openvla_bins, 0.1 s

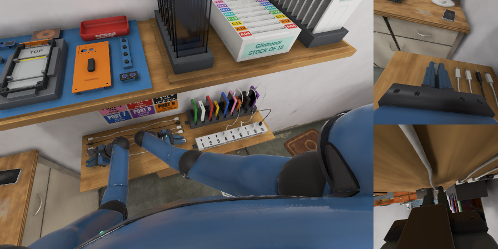R -29 85 899, 79 9 60, -28 -82 50, 15. L -490 197 830, -83 46 31, -27 -82 50, 11. Base. Camera 839, 0 -52 -86

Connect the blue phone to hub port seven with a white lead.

131 126 119 131 126 129 0 133 123 121 128 132 126 0 128 128 128
